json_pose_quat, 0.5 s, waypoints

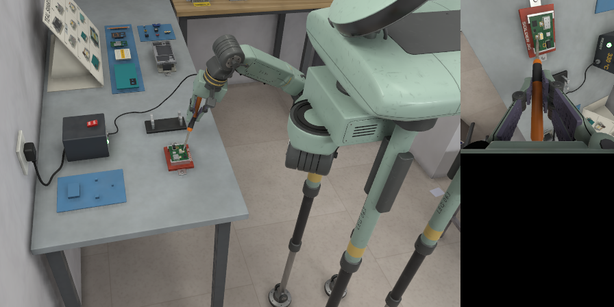R 452 -309 116, 32 -20 -93, 92 -17 35, 15. Base. Camera 661 719 921, -23 -70 -67, -97 25 6
{"arm": {"position": [0.452, -0.309, 0.116], "rotation": [0.182, 0.763, 0.617, 0.061], "gripper": 0.015}, "base": [0.000, 0.000, 0.000]}

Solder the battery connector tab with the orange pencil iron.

{"arm": {"position": [0.458, -0.317, 0.128], "rotation": [0.182, 0.762, 0.618, 0.060], "gripper": 0.000}, "base": [-0.001, 0.000, 0.000]}
